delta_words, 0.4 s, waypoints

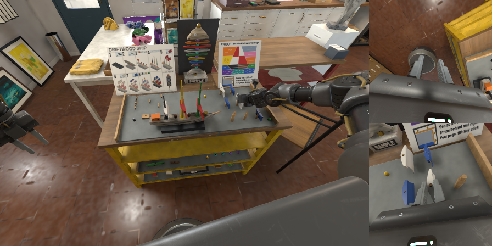R 337 578 686, -10 64 76, 99 0 13, 16. L -530 453 275, 11 99 -8, 55 1 84, 35. Base. Camera 1455, 0 76 64, 100 0 0

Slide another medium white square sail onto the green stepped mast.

R left 9 up 69 near 5 close 16 L right 0 B500500500
